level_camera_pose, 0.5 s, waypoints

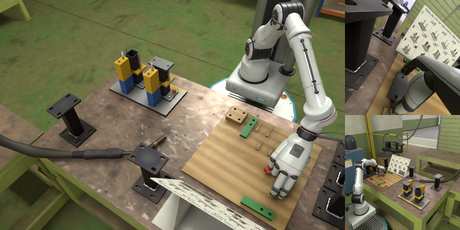R 378 952 483, -1 100 0, -65 -1 -76, 118, tips 21 -3 177, 34 136 178, 9 136 178, -14 57 94, -30 55 84. Base. Camera 981, -4 76 65, 100 5 0
R595738371499600500435499424118t500500500i500500500m500500500r500500500l500500500 B500500500

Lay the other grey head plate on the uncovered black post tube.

R595739371499600500435499424106t501509501i499494500m500494500r500500497l500500499
